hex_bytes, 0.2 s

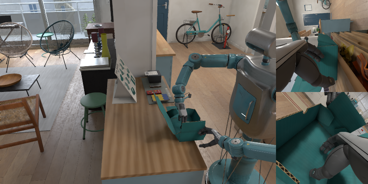R 269 860 1067, -6 100 -1, 10 0 -99, 61, tips 16 9 124, 21 84 125, 4 85 125. L 344 823 869, -74 59 32, -20 26 -94, 62, tips 15 -8 124, 21 -86 126, 3 -84 125. Base. Camera 1737, -1 50 86, 100 2 0

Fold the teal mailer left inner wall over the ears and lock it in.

80080080080080080052A8008008008018108008008008006D977F83980A8507D7595800800800800800800800800800800800800
